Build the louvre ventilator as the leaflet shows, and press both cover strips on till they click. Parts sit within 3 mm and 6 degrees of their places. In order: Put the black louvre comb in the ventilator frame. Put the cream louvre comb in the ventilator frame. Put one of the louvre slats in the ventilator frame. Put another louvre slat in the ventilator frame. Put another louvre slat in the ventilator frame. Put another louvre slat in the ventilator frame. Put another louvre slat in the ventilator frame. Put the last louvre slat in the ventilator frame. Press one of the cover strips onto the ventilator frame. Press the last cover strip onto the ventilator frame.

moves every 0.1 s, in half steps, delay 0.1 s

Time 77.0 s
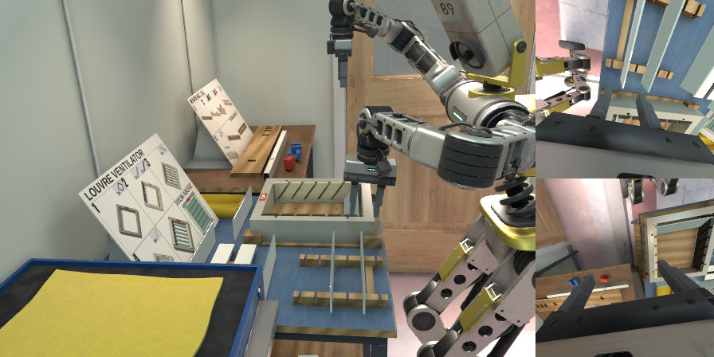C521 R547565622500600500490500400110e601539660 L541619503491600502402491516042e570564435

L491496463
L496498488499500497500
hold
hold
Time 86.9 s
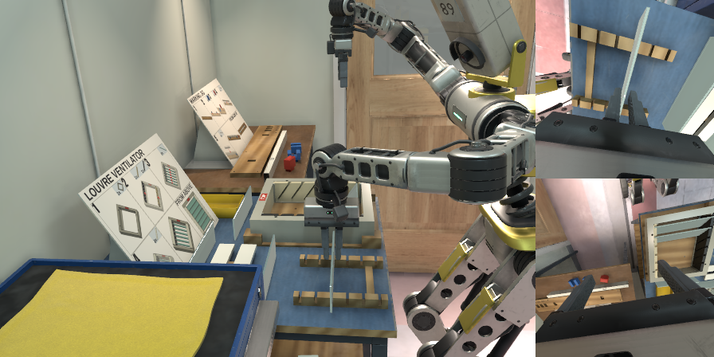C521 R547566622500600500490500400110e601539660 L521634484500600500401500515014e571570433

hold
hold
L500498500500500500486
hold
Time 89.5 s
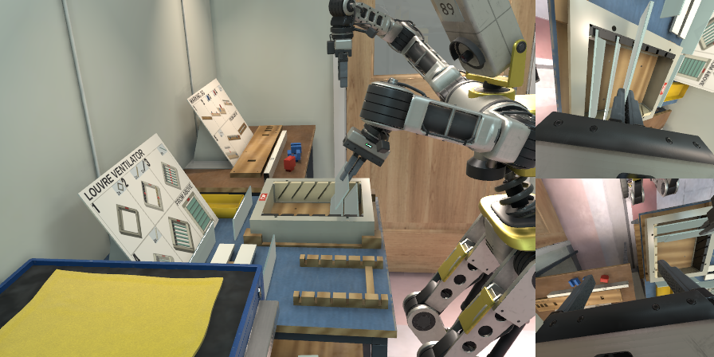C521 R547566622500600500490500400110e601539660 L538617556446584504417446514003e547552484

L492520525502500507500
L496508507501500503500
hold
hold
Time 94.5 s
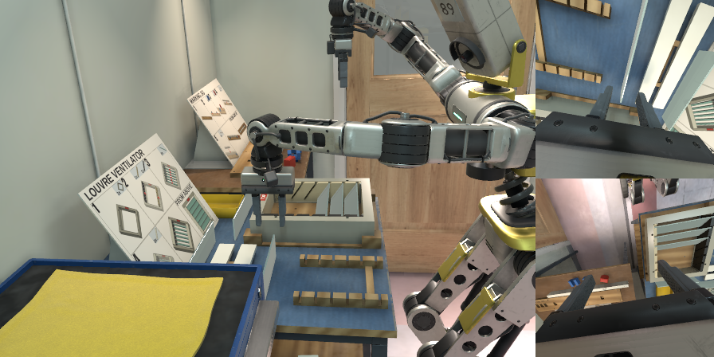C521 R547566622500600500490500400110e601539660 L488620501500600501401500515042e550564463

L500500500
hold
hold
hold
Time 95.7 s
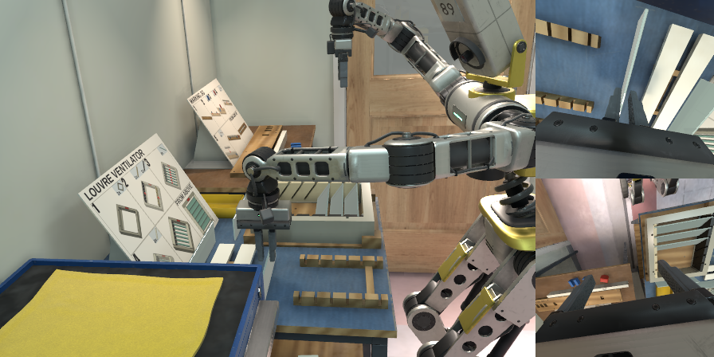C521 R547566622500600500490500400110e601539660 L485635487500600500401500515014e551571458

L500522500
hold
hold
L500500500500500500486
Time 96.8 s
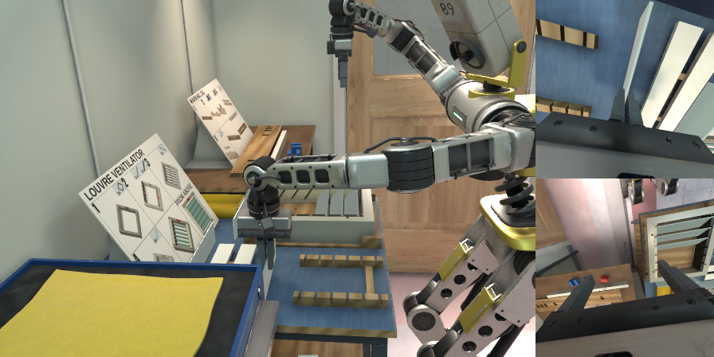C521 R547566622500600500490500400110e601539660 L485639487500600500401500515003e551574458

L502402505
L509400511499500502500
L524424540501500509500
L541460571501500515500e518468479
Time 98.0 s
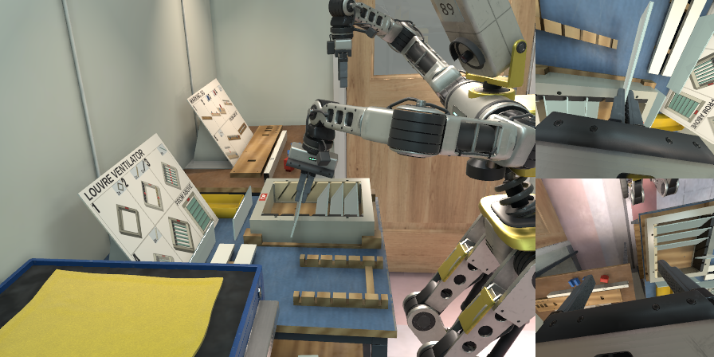C521 R547566622500600500490500400110e601539660 L508616526468595502406468514003e553557458

L555500593504500520500
L555500593504500520500e481480580
L557500594501500522500
L552502590501500522500
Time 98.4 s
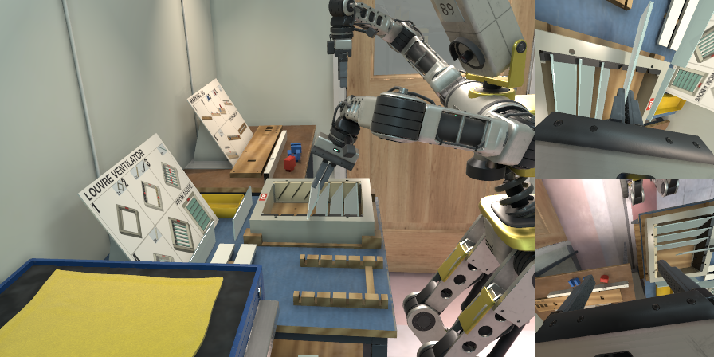C521 R547565621500600500490500400110e601539660 L520617546454589504412454513003e549553473

L530514572503500516500
L508528549503500510500
L497522522501500504500
L497506508
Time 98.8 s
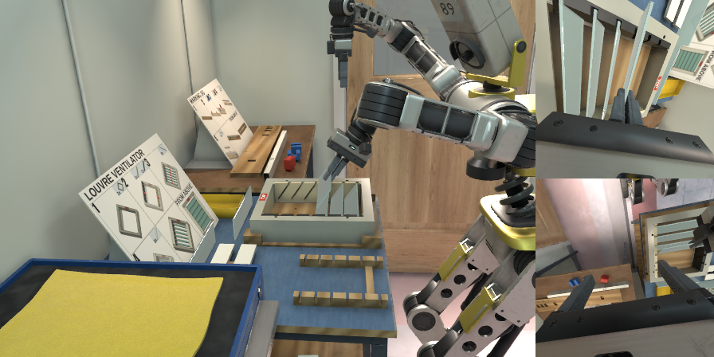C521 R547566622500600500490500400110e601539660 L527620562443582504419443513003e546554491

L500498500
hold
hold
L491510501
L484520503
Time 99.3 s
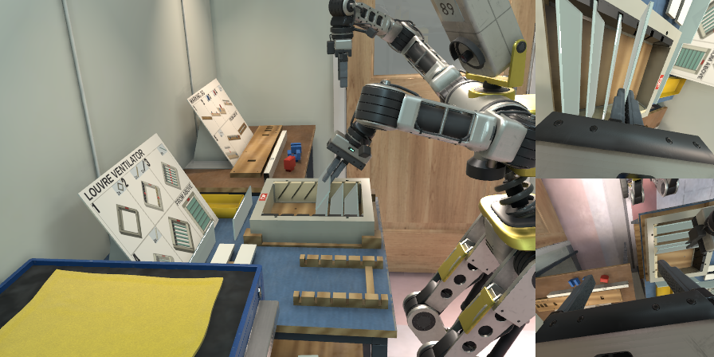C521 R547566622500600500490500400110e601539660 L526621562443582504419443513003e546554492

L488518504
L496508505502500501500
L497506503504502499500
L494508500506506500500
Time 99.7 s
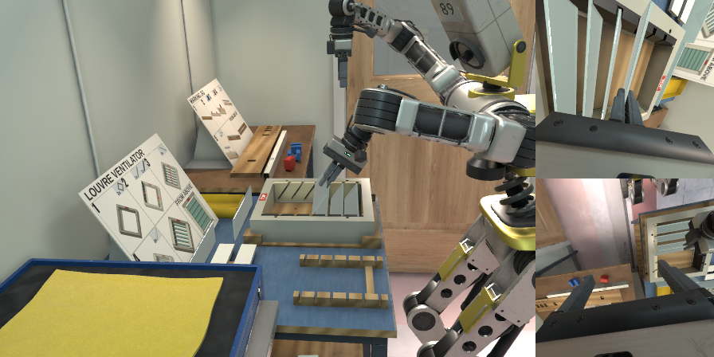C521 R547566622500600500490500400110e601539660 L524624563443582505419443513003e546556493

L492512499506504500500
L490514499
L483522500500500500500
L478530503
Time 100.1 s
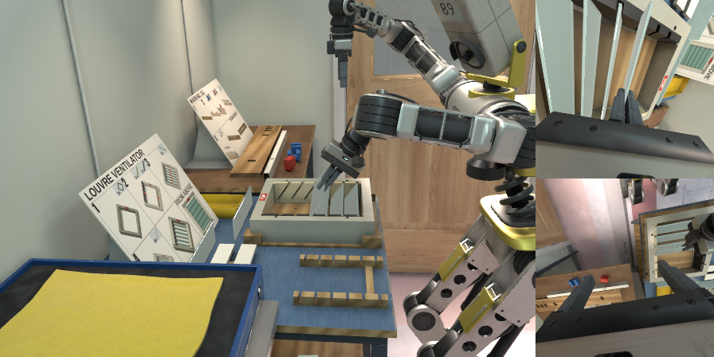C521 R547566622500600500490500400110e601539660 L522626563443582509419442512003e545559490

L477534505e497516509
L477532505
L480528502
L485522501
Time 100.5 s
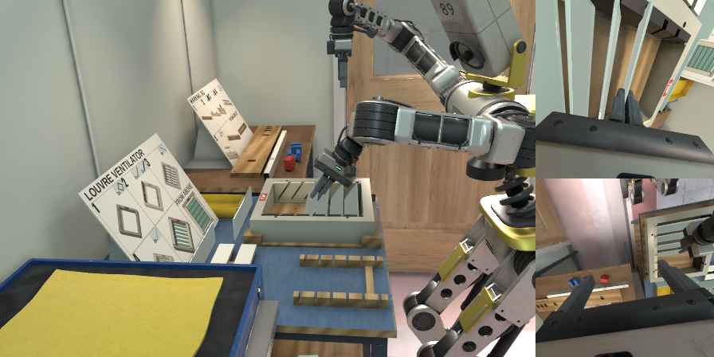C521 R547566622500600500490500400110e601539660 L517633564443582509419443513003e544563492

L489514501
L493508502
hold
hold
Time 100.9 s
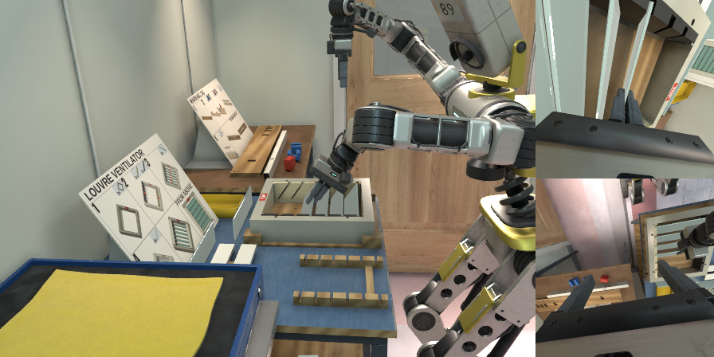C521 R547565622500600500490500400110e601539660 L515637564443582509419443513003e544565493

L500502500
hold
L500502500500500500514
L500502500500500500509
hold
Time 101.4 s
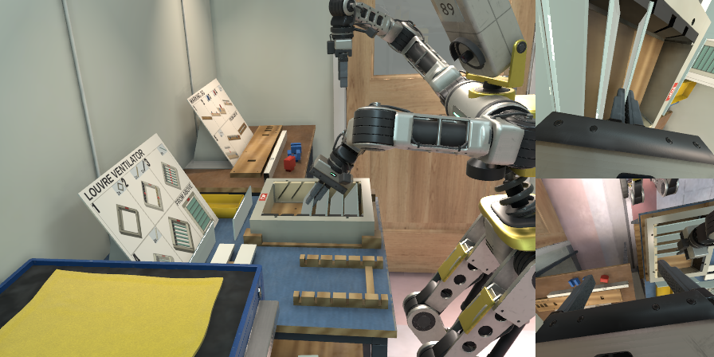C521 R547565622500600500490500400110e601539660 L515637564443582509419442513008e544565493

hold
L502494501
L511470499
L522444497
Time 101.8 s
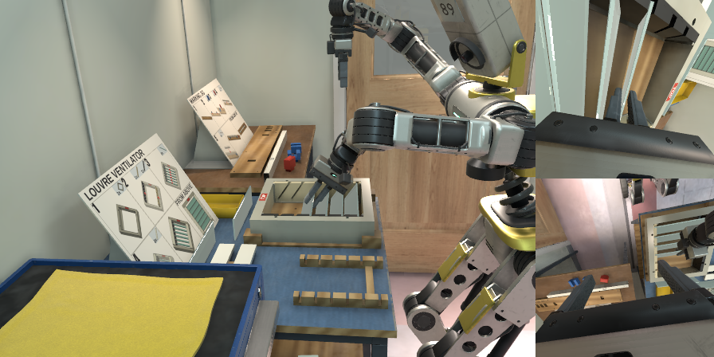C521 R547566622500600500490500400110e601539660 L515637564443582509419442513012e544565493

L532422494
L536410493e515442486
L534418495e516446491
L527436496e513460492
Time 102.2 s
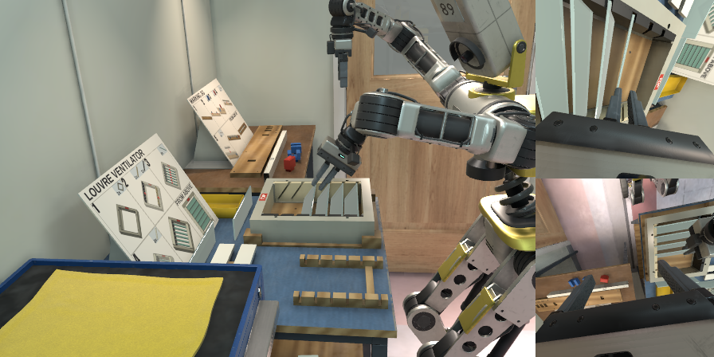C521 R547566622500600500490500400110e601539660 L521622563443582509419442513012e546556490

L513466498
L504490499
hold
hold
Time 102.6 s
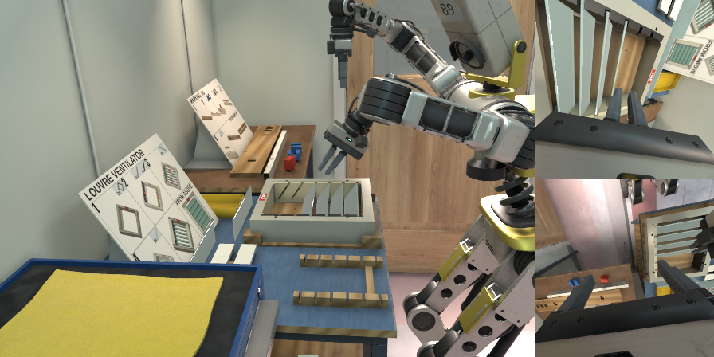C521 R547566622500600500490500400110e601539660 L525613563443582509419442513012e548550488

B500500499
B500500493
L500500500 B500500483
B500500470
R501500503 B500500458
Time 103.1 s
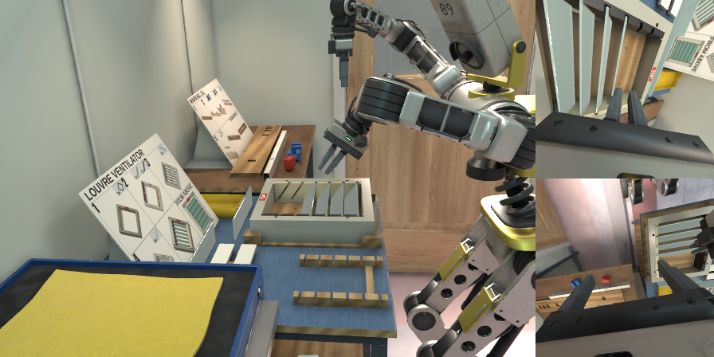C521 R549565623500600500488500401110e604539661 L525613565443582510420442514012e546550491

L501500503 B500500448
B500500439
R502500501 B500500432
B500500426
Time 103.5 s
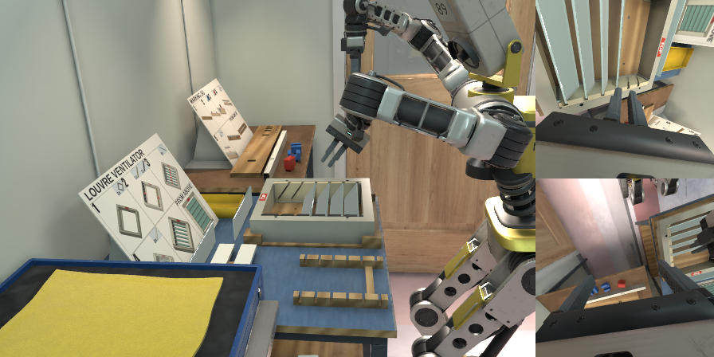C521 R561565636500600500473500404110e621539664 L529613582445582519423442526012e539550505

B500500423
B500500423
B500500425
R500500500 B500500428
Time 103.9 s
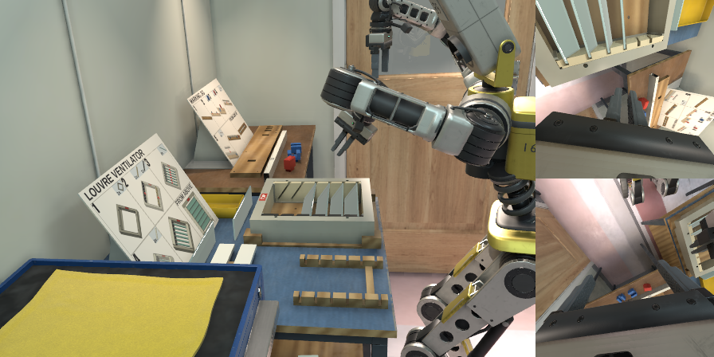C521 R584566650500600500452500412110e649539665 L540613605451582530431442543012e532550527

B500500433
B500500440
B500500449
B500500460
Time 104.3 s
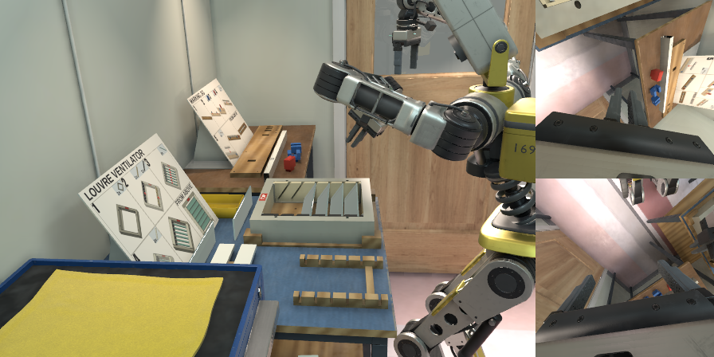C521 R606566658500600500436500424110e673539659 L554613623458582539441442556012e531550549

R498500499 B500500472
L498500499 B500500485
R496500499
hold
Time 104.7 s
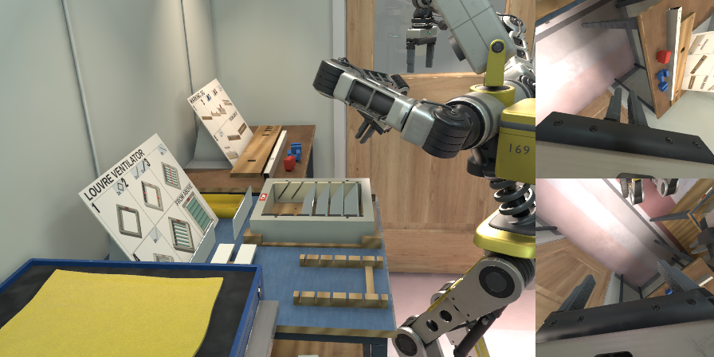C521 R617566660500600500429500430110e683539656 L562613630462582543446442561012e532550558

L498500499
hold
hold
L473502486498494495503
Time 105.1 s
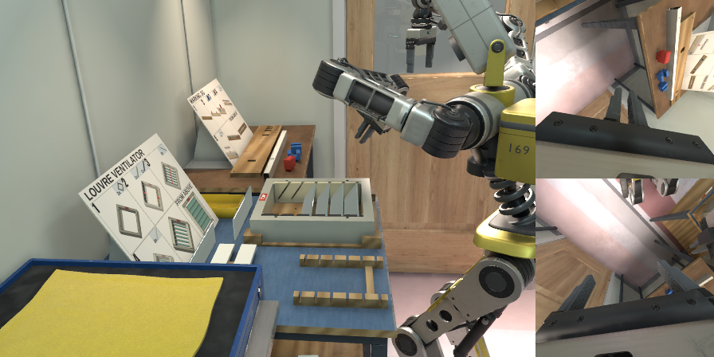C521 R616566660500600500429500430110e682539656 L561613629462582543446442561012e531550558

L445504470495488490505
L423506459494484487500
L414508454492482487503
L409508452491482484500e461514428
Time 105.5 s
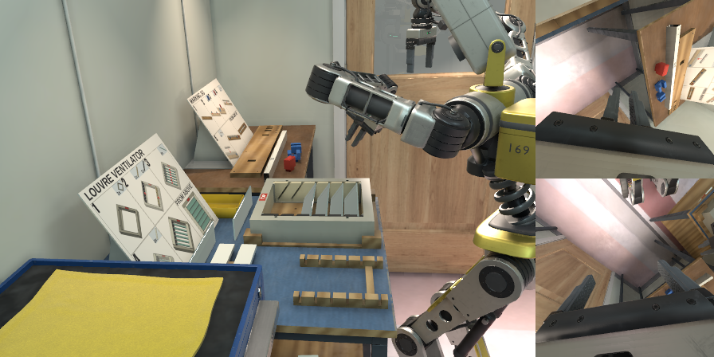C521 R616566660500600500429500430110e682539656 L551614624464585538438447558017e525552549

L409508452491482484504e468512428
L409508452491482484500e475510432
L409508452491480484503e479516438
L409506452491480484500e482518441
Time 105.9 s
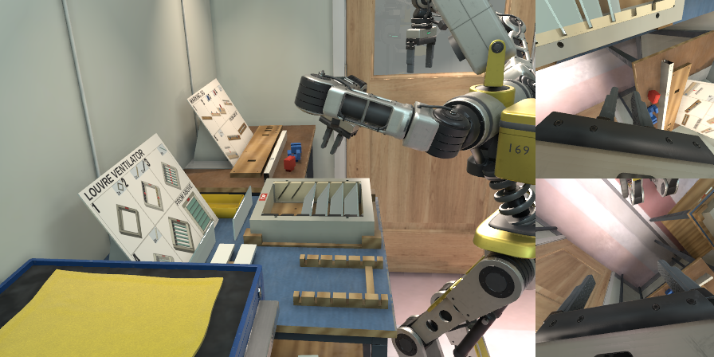C521 R616566660500600500429500430110e682539656 L532616614470591528425459552024e518555534

L411508452490482486503e486518449
L411506452490482486500e490516456
L411506452491480484503e493514459
L411506452493480485500e495510471
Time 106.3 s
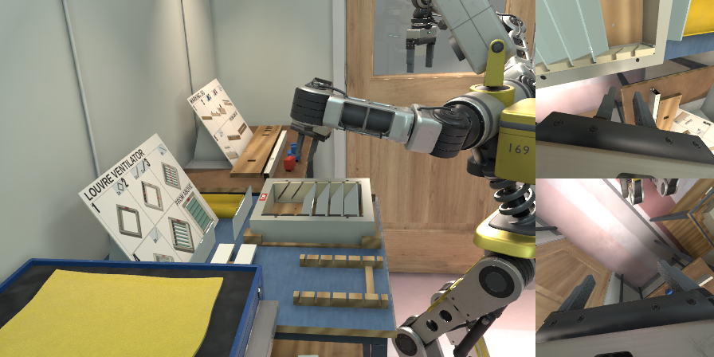C521 R616565660500600500429500430110e682539656 L512617603478596517414472544030e515559523

L411508452492480487504
L411508452490482486500
L411506452491482484503
L411504452493480485500
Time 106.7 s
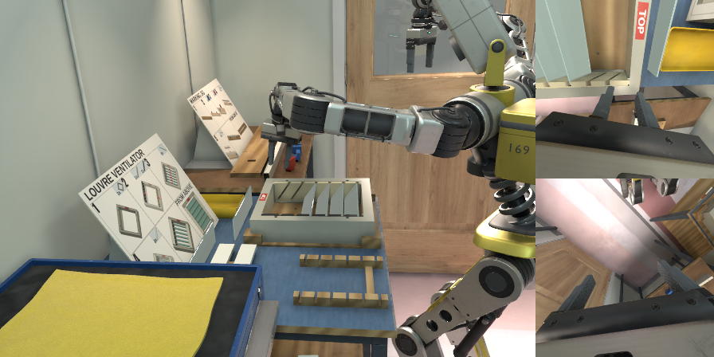C521 R616566660500600500429500430110e682539656 L493619593487599509406485532037e514562518

L413506453492482487500
L426506462491484489500
L442504472492488491500
L467500485497492497500
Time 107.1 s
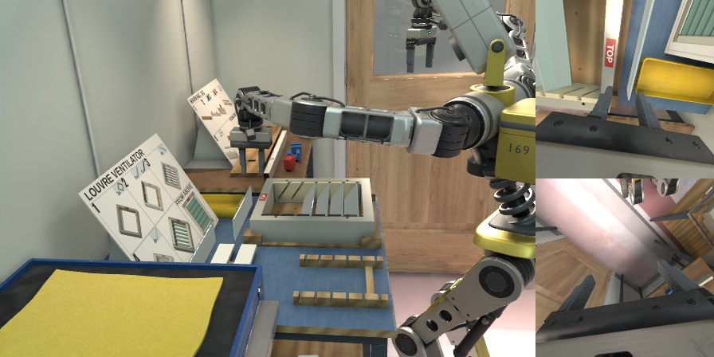C521 R616566660500600500429500430110e682539656 L475620583498600502402498520040e513565521

L489500494
L498500499500500500500
L500500500
hold
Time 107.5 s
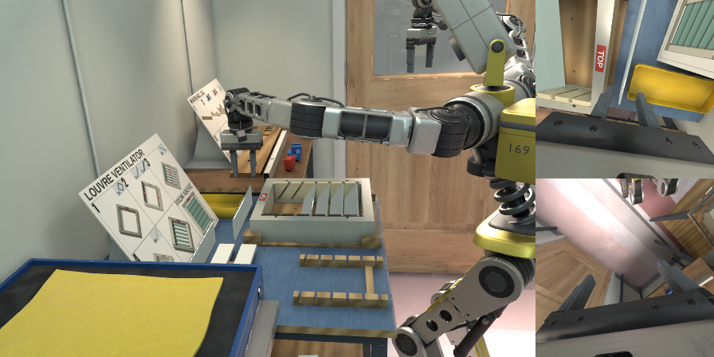C521 R616566660500600500429500430110e682539656 L471620581500600500401500517040e514566523

hold
hold
L496514482499500502474e500496481
L493532459
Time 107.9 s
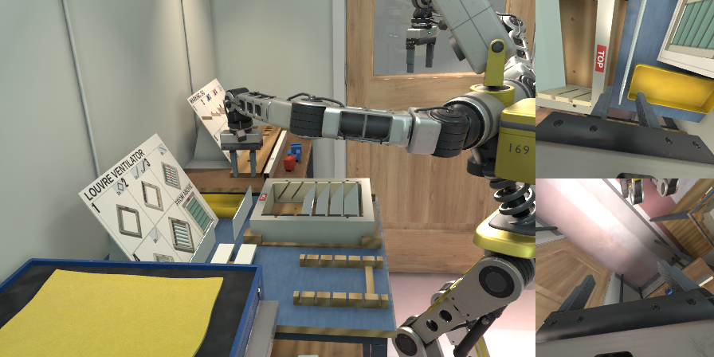C521 R616566660500600500429500430110e682539656 L471620581500600500401500517040e514566523

L492544444
L490552442
L493552459
L498548480
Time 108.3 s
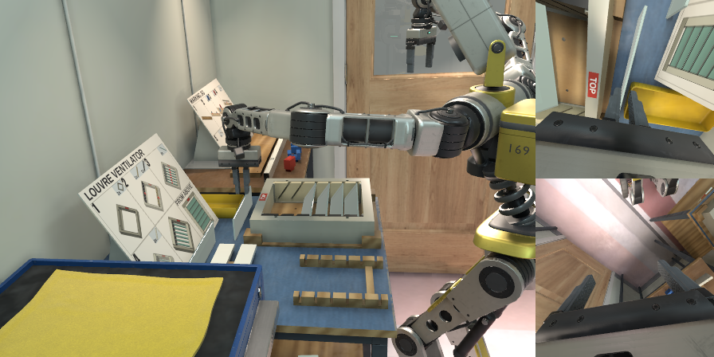C521 R616565660500600500429500430110e682539656 L469630570500600500401500517014e513568514

L499542496
L500538500
L500522500
hold
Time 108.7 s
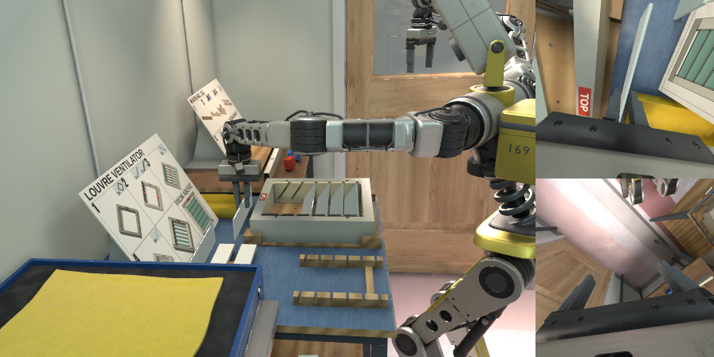C521 R616566660500600500429500430110e682539656 L469639568500600500401500517014e513572512

hold
L500500500500500500486
hold
hold
hold
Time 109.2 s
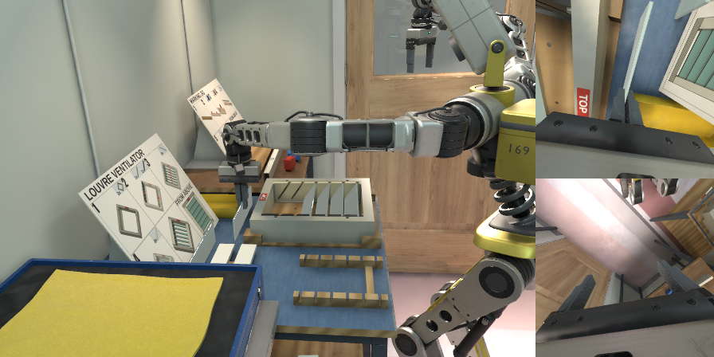C521 R616566660500600500429500430110e682539656 L469639568500600500401500517003e513573512

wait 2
L500466500
L502430501
L506400502501500503500e506454489
L515398499501500504500
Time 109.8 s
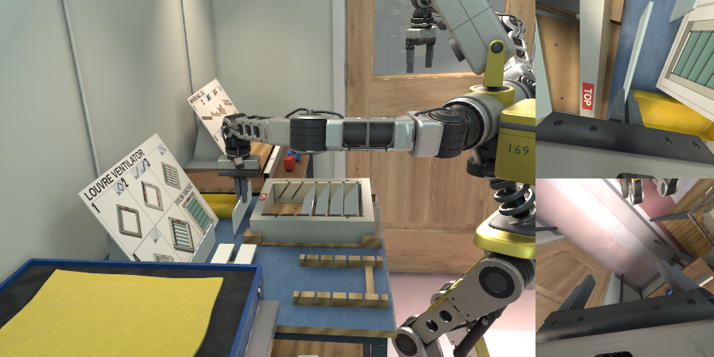C521 R616566660500600500429500430110e682539656 L469632568500600500401500517003e513570511

L540428495502500513500
L564466492501498522500
L584488491503498528500
L596496493504498531500
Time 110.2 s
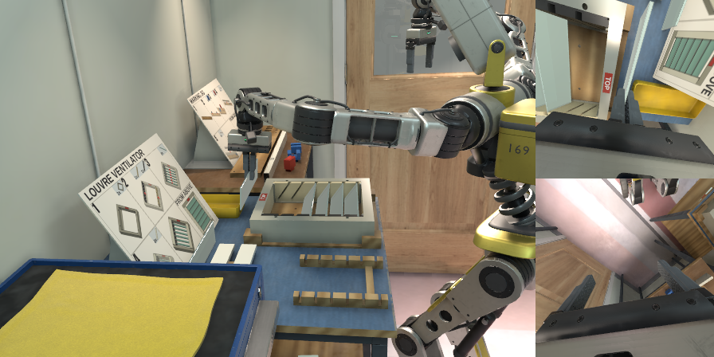C521 R616566660500600500429500430110e682539656 L477617568489599501402489516003e515563502

L603502491503500533500
L605502490503500535500
L607502490503498535500
L606502492503498535500e497486516
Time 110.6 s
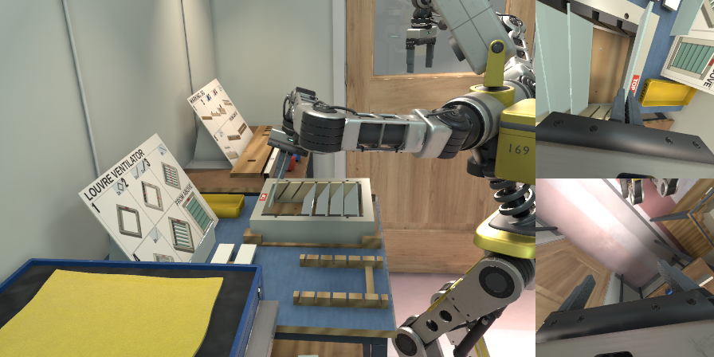C521 R616566660500600500429500430110e682539656 L498616566464593503408464515003e517564491

L587510494502500530500
L554524497501500522500
L523526500500500513500
L508514501
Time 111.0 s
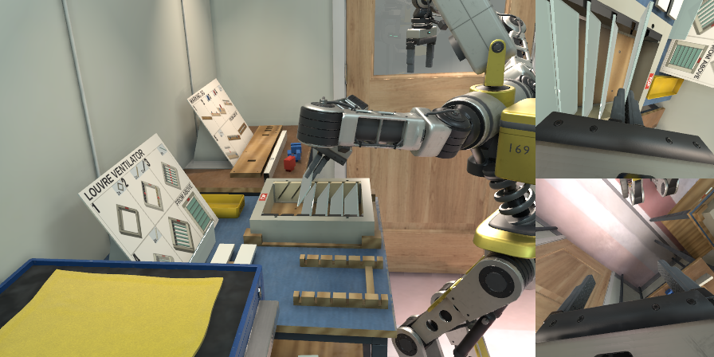C521 R616566660500600500429500430110e682539656 L516619564444583505418444513003e516563497

hold
hold
hold
hold
L492512499500498500500
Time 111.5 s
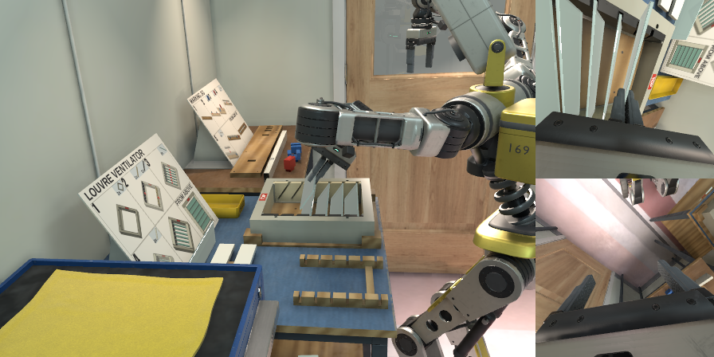C521 R616566660500600500429500430110e682539656 L517620564443582505419443513003e516563498

L485522501
L488518504
L496508507
L497504503504504501500
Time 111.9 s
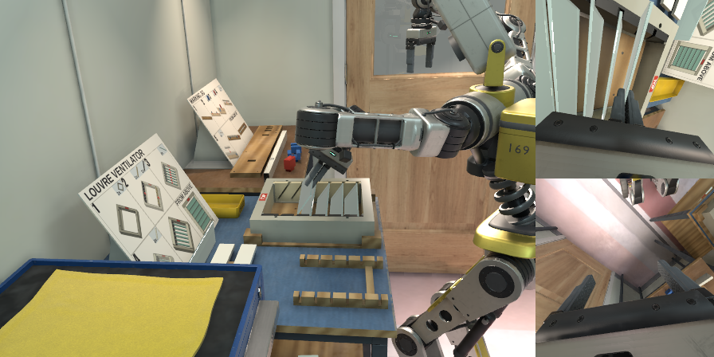C521 R616566660500600500429500430110e682539656 L515624565443582504419443512003e515565498

L494506500506506500500
L492510499
L490516499503500499500
L485524501
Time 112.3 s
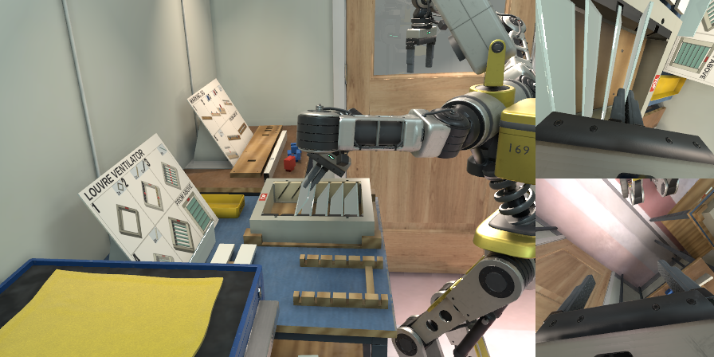C521 R616565660500600500429500430110e682539656 L513625565443582508419442513003e516566496

L478530501
L476534502
L477534505
L480528504
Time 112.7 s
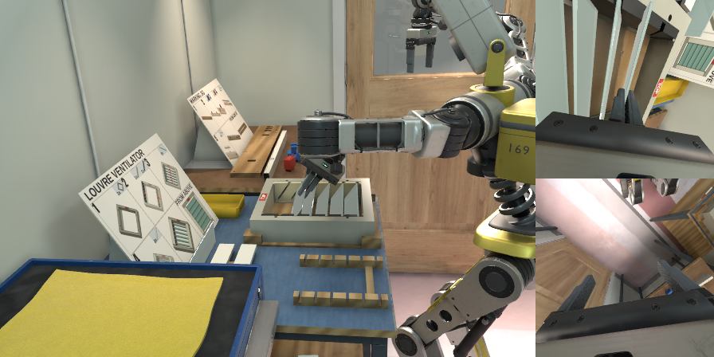C521 R616566660500600500429500430110e682539656 L509632565443582508419443513003e516569495

L484522503
L489514501e499496502
L496508501e499496502
L497504501
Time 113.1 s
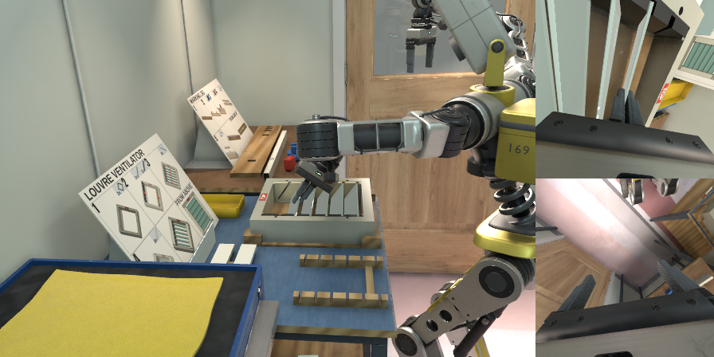C521 R616565660500600500429500430110e682539656 L505637566443582508419443512003e515570496

hold
hold
L500500500500500500514
L500500500500500500509
hold
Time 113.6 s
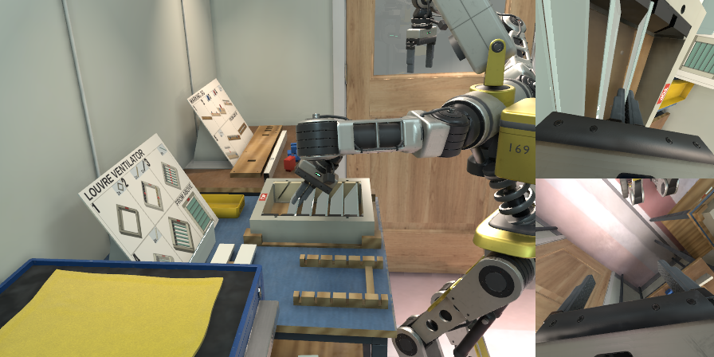C521 R616566660500600500429500430110e682539656 L505637566443582509419443513008e515570496

hold
L509486499
L527462496
L530442487499500497500
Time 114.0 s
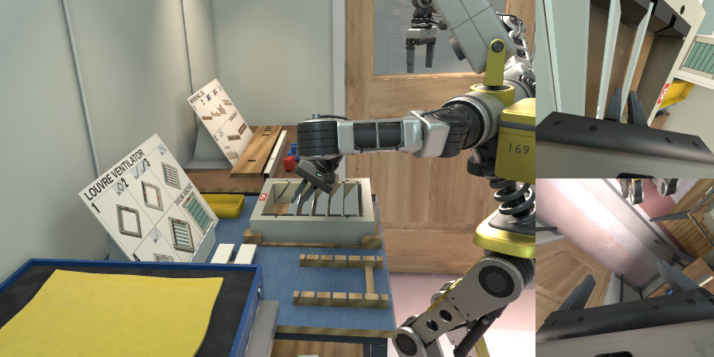C521 R616566660500600500429500430110e682539656 L506636566443582509419443513012e515570496

L517432474498500493503
L484444461498500487506
L447472452498500482500
L421492447497500478504
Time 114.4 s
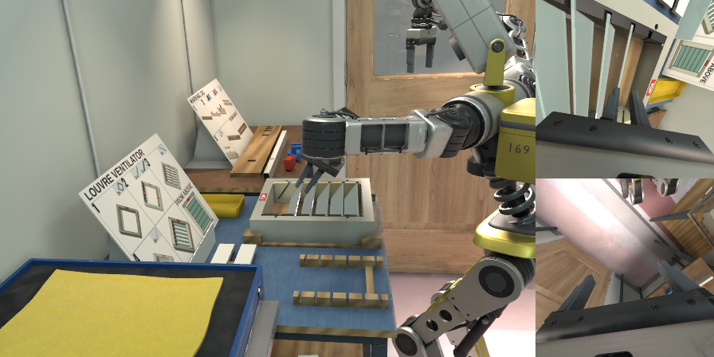C521 R616566660500600500429500430110e682539656 L508623561448585508416447513018e518567487

L413498447495500477500
L413496447495500477505
L414496447497500478500
L414496447496500480504
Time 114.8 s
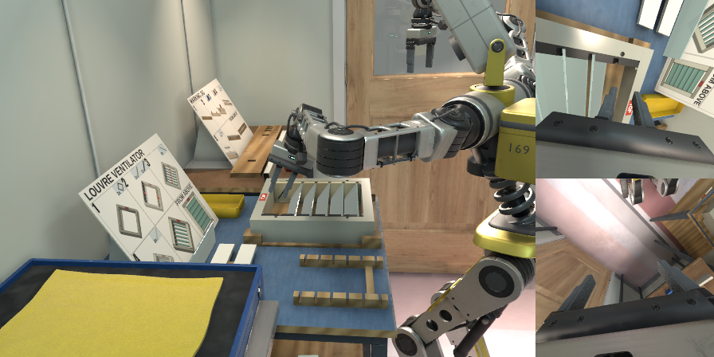C521 R616566660500600500429500430110e682539656 L491622549463593506408463514027e524571475

L413496447495500479500
L413496447495500479504e488488521
L414496447496500480500e483482530
L416494448496500480504e480480540
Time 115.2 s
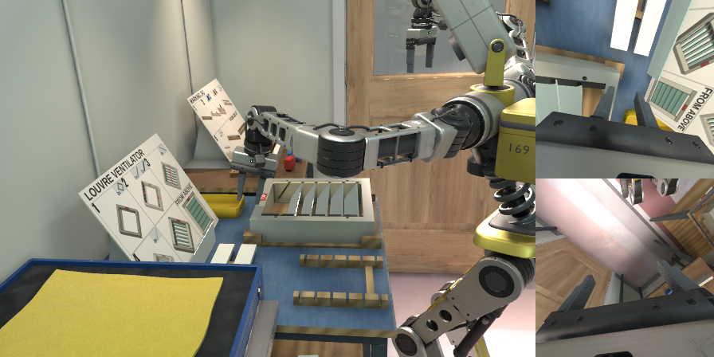C521 R616566660500600500429500430110e682539656 L472621538479598503403479515035e523571476

L421494452496500480500
L426496456496500482503
L433498460496500486500
L448498467498500489500
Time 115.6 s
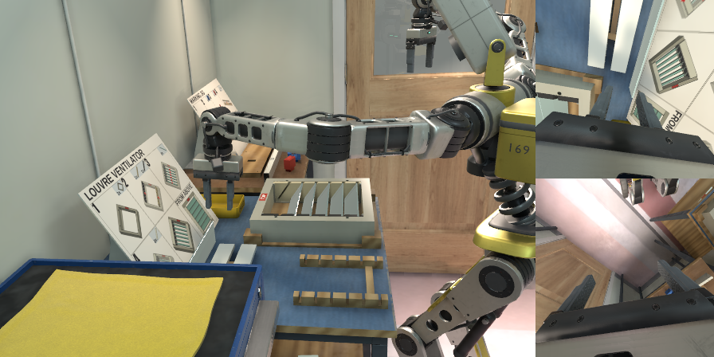C521 R616565660500600500429500430110e682539656 L455620528495600501401495515042e518567487

L472498482
hold
hold
hold
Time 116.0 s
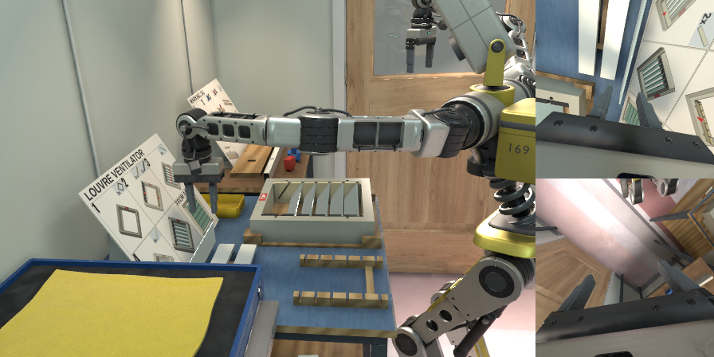C521 R616566660500600500429500430110e682539656 L448620523500600501401500516042e515567497

hold
L496516480500500500472
L493532459
L490546444
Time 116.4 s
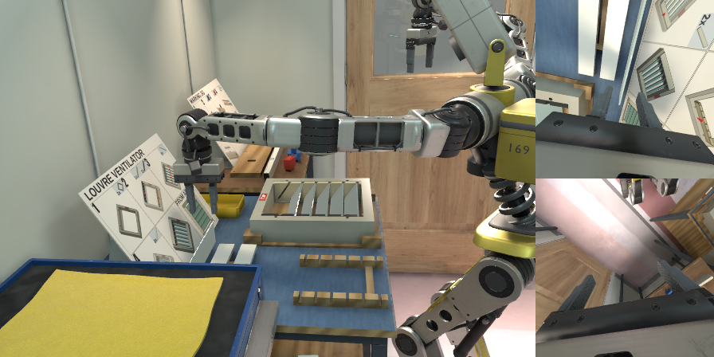C521 R616566660500600500429500430110e682539656 L448621522500600500401500516042e515567496

L490552444
L493552459
L496548480
L498542493
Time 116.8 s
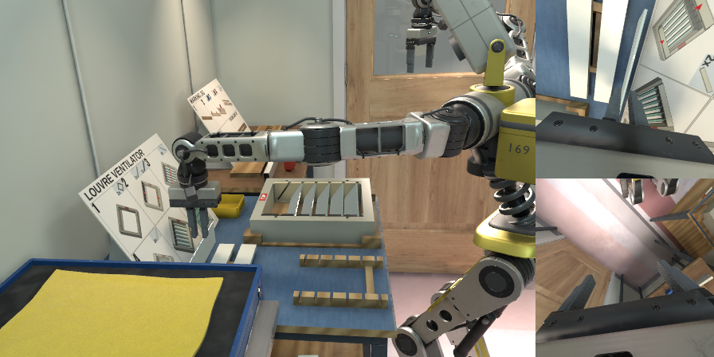C521 R616566660500600500429500430110e682539656 L446632511500600500401500516014e516572493

L501538498
L499522502
L500508500
hold
